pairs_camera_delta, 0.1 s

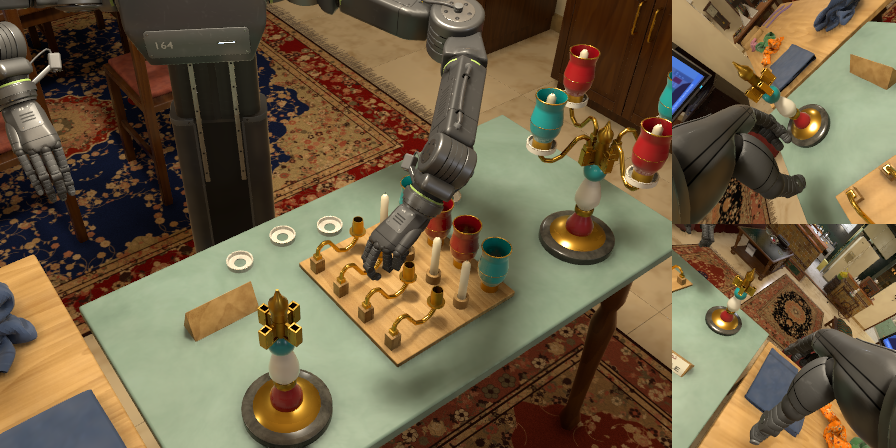R -427 -76 1132, 1 75 67, 57 54 -61, 81, tips 13 -10 103, 18 89 104, 3 90 105, -11 90 102, -24 88 86. L 83 67 1206, 1 75 66, 82 -39 43, 39, tips 12 -14 104, 20 -65 105, 5 -65 105, -8 -34 55, -18 -33 50. Base. Camera 1090, -1 -74 -67

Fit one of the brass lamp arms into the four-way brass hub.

R: position x=+0 y=+0 z=+0 thumb thumb_x=+0 thumb_y=+0 thumb_z=+0 index index_x=+0 index_y=+0 index_z=+0 | L: position x=+50 y=+7 z=+55 rotation rx=+0.2 ry=+0.0 rz=-0.1 grip=-1 thumb thumb_x=+0 thumb_y=+0 thumb_z=+0 index index_x=+0 index_y=+0 index_z=+0 middle middle_x=+0 middle_y=+0 middle_z=+0 ring ring_x=+0 ring_y=+0 ring_z=+0 little little_x=+0 little_y=+0 little_z=+0 | base forward=+0 left=+0 turn_left=+0.0
